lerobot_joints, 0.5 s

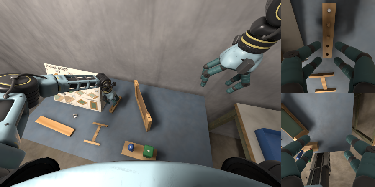R joints 110 72 -81 124 -69 109 -14, 359 -269 449, 0 0 -100, -34 -94 0, 68, tips 19 -42 131, 19 42 131, -19 42 131, -19 -42 131. L joints 81 36 -117 81 -92 58 -63, 496 204 85, -1 0 -100, -35 -94 0, 25, tips 19 20 131, 19 -21 131, -19 -21 131, -19 20 131. Torso joints 831. Base. Head 0 55. Camera 126 -1 720, 57 0 -82, 0 -100 0
{"right_j1.pos": 110.1, "right_j2.pos": 72.1, "right_j3.pos": -81.4, "right_j4.pos": 123.7, "right_j5.pos": -68.9, "right_j6.pos": 108.9, "right_j7.pos": -14.4, "right_grip.pos": 61, "right_thumb_x.pos": 18.7, "right_thumb_y.pos": -41.9, "right_thumb_z.pos": 130.7, "right_index_x.pos": 18.6, "right_index_y.pos": 42.2, "right_index_z.pos": 131.2, "right_middle_x.pos": -18.6, "right_middle_y.pos": 42.2, "right_middle_z.pos": 131.1, "right_ring_x.pos": -18.6, "right_ring_y.pos": -41.9, "right_ring_z.pos": 130.9, "left_j1.pos": 81.3, "left_j2.pos": 35.5, "left_j3.pos": -116.8, "left_j4.pos": 80.7, "left_j5.pos": -92.1, "left_j6.pos": 57.8, "left_j7.pos": -62.9, "left_grip.pos": 22, "left_thumb_x.pos": 18.5, "left_thumb_y.pos": 20.1, "left_thumb_z.pos": 130.7, "left_index_x.pos": 18.6, "left_index_y.pos": -20.8, "left_index_z.pos": 131.1, "left_middle_x.pos": -18.6, "left_middle_y.pos": -20.9, "left_middle_z.pos": 131.1, "left_ring_x.pos": -18.6, "left_ring_y.pos": 20.0, "left_ring_z.pos": 130.7, "t1.pos": 831.1, "forward.pos": 0.0, "left.pos": 0.0, "turn_left.pos": 0.0, "pan.pos": -0.1, "tilt.pos": 55.1}

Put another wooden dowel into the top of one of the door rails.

{"right_j1.pos": 110.1, "right_j2.pos": 72.0, "right_j3.pos": -81.4, "right_j4.pos": 123.7, "right_j5.pos": -68.9, "right_j6.pos": 108.9, "right_j7.pos": -14.4, "right_grip.pos": 61, "right_thumb_x.pos": 18.7, "right_thumb_y.pos": -42.3, "right_thumb_z.pos": 130.6, "right_index_x.pos": 18.6, "right_index_y.pos": 42.8, "right_index_z.pos": 131.1, "right_middle_x.pos": -18.6, "right_middle_y.pos": 42.6, "right_middle_z.pos": 131.0, "right_ring_x.pos": -18.6, "right_ring_y.pos": -42.4, "right_ring_z.pos": 130.9, "left_j1.pos": 77.8, "left_j2.pos": 33.7, "left_j3.pos": -117.4, "left_j4.pos": 76.8, "left_j5.pos": -93.4, "left_j6.pos": 54.6, "left_j7.pos": -64.9, "left_grip.pos": 22, "left_thumb_x.pos": 18.5, "left_thumb_y.pos": 19.9, "left_thumb_z.pos": 130.9, "left_index_x.pos": 18.6, "left_index_y.pos": -20.1, "left_index_z.pos": 131.1, "left_middle_x.pos": -18.6, "left_middle_y.pos": -20.7, "left_middle_z.pos": 131.2, "left_ring_x.pos": -18.6, "left_ring_y.pos": 21.1, "left_ring_z.pos": 130.3, "t1.pos": 831.1, "forward.pos": 0.0, "left.pos": 0.0, "turn_left.pos": 0.0, "pan.pos": 0.1, "tilt.pos": 55.1}
